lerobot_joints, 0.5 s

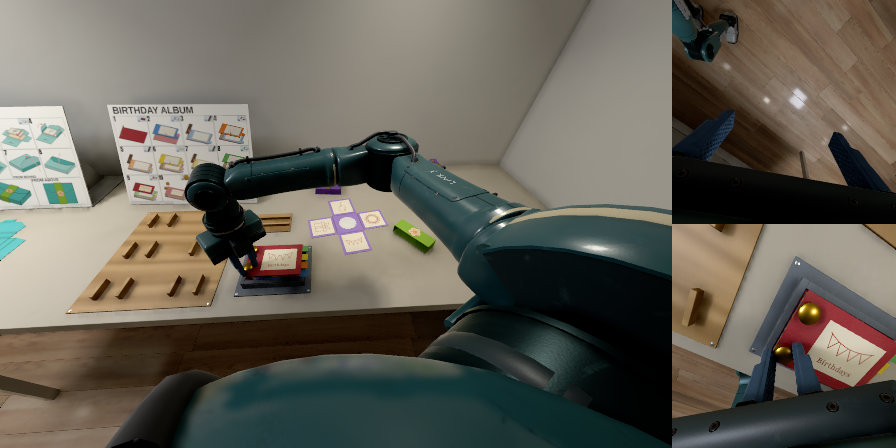R joints 83 20 -90 92 83 -88 -120, 456 -37 55, -1 0 -100, 21 -98 0, 21. L joints 108 14 74 110 69 95 53, 164 571 236, 0 0 -100, 0 100 0, 110. Torso joints 363. Base. Head -33 44. Camera 98 -44 471, 61 -39 -70, -54 -84 0
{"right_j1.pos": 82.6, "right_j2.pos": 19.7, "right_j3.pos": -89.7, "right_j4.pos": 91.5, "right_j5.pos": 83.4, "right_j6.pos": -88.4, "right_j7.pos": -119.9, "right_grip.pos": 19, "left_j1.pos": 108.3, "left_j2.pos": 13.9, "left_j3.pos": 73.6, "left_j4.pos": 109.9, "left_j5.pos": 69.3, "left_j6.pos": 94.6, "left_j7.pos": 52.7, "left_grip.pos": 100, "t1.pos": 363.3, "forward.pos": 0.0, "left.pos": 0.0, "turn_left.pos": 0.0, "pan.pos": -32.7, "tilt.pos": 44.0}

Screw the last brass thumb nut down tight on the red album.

{"right_j1.pos": 80.9, "right_j2.pos": 19.9, "right_j3.pos": -87.2, "right_j4.pos": 92.0, "right_j5.pos": 81.6, "right_j6.pos": -90.1, "right_j7.pos": -56.5, "right_grip.pos": 12, "left_j1.pos": 108.4, "left_j2.pos": 13.9, "left_j3.pos": 73.4, "left_j4.pos": 109.8, "left_j5.pos": 69.1, "left_j6.pos": 94.7, "left_j7.pos": 52.7, "left_grip.pos": 100, "t1.pos": 362.2, "forward.pos": 0.0, "left.pos": 0.1, "turn_left.pos": 0.0, "pan.pos": -32.6, "tilt.pos": 44.0}
